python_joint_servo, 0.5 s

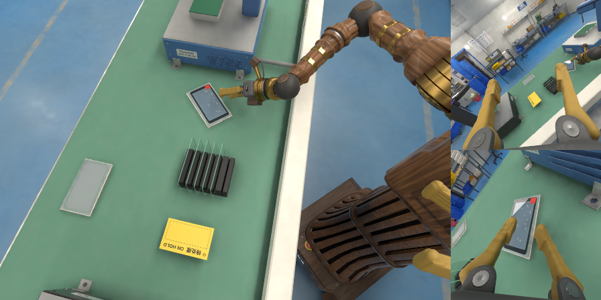R joints 124 118 37 121 7 64 142, 331 -637 59, 49 -68 -55, -73 2 -68, 35. L joints 129 32 76 129 11 25 94, 381 -99 440, 41 -91 -7, -87 -36 -33, 100. Torso joints 370. Camera 624 -185 769, -22 -36 -91, -85 53 0
right.servo_j([2.169, 2.057, 0.643, 2.107, 0.117, 1.119, 2.470])
right.gripper.move(0.035)
left.servo_j([2.256, 0.555, 1.331, 2.260, 0.192, 0.445, 1.638])
left.gripper.move(0.100)
torso.move(0.370)

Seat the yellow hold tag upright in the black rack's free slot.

right.servo_j([2.102, 1.982, 0.712, 2.247, 0.037, 1.255, 2.257])
right.gripper.move(0.075)
